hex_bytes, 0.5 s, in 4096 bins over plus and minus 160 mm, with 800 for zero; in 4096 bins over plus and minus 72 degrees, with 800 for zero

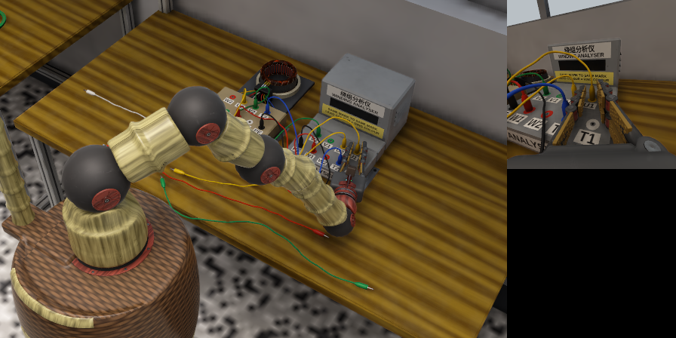R 306 1439 1419, 27 2 96, 96 1 -27, 23. Base. Camera 1511, 0 73 68, 100 -1 0

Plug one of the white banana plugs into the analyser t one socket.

9078005E583C7A87C5D2B800800800
